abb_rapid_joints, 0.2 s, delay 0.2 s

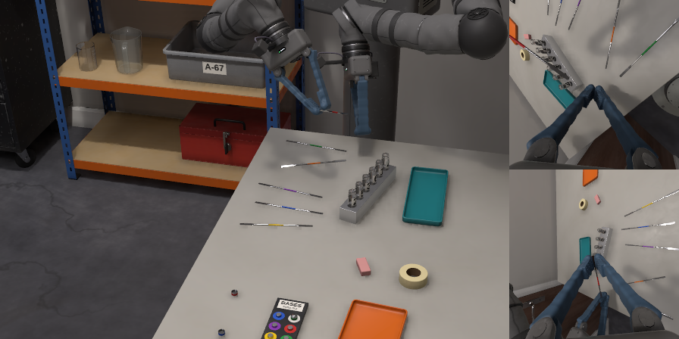R joints 59 3 -47 91 92 -96 -105, 553 179 1044, 15 70 -70, 40 -69 -61, 3. L joints 86 36 -105 139 110 -139 108, 400 195 919, 41 36 -84, -64 -55 -55, 0. Camera 1877 992 1884, -67 -51 -54, -58 81 -4
T_ROB_R: MoveAbsJ [58.9,3.3,-47.3,91.0,91.6,-95.6,-105.4], vmax, fine, tool0;
T_ROB_R: g_MoveTo 2.7;
T_ROB_L: MoveAbsJ [86.3,35.7,-105.1,139.2,109.6,-139.4,107.7], vmax, fine, tool0;
T_ROB_L: g_MoveTo 0.0;

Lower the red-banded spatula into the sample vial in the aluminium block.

T_ROB_R: MoveAbsJ [48.2,-2.7,-44.8,92.4,72.3,-69.2,-154.7], vmax, fine, tool0;
T_ROB_R: g_MoveTo 0.1;
T_ROB_L: MoveAbsJ [86.3,35.7,-105.1,139.2,109.6,-139.4,107.6], vmax, fine, tool0;
T_ROB_L: g_MoveTo 0.5;
